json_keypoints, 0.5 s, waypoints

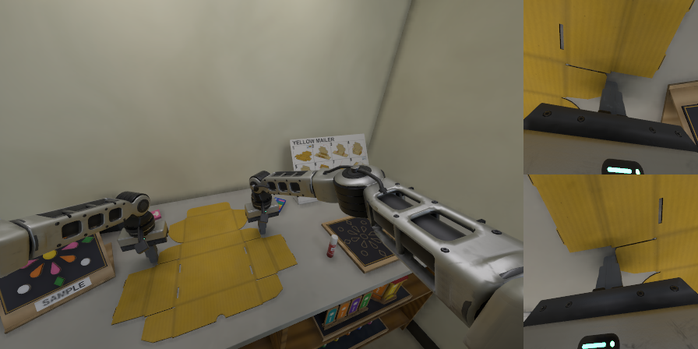R 579 -187 792, 0 -2 -100, 1 100 -2, 0. L 581 174 792, 0 2 -100, 0 100 2, 0. Base. Camera 125 -30 1280, 84 -29 -47, -32 -95 0
{"right": {"points": [579.3, -185.1, 912.2, 578.9, -197.3, 792.4, 579.2, -177.3, 792.0]}, "left": {"points": [581.4, 171.5, 912.2, 581.4, 183.9, 792.4, 581.3, 163.9, 792.0]}, "base": [0.0, 0.0, 0.000]}

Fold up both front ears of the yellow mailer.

{"right": {"points": [579.8, -169.5, 931.1, 579.5, -186.4, 811.9, 579.6, -166.4, 810.7]}, "left": {"points": [581.2, 155.4, 930.5, 581.4, 171.7, 811.2, 581.2, 151.7, 810.1]}}
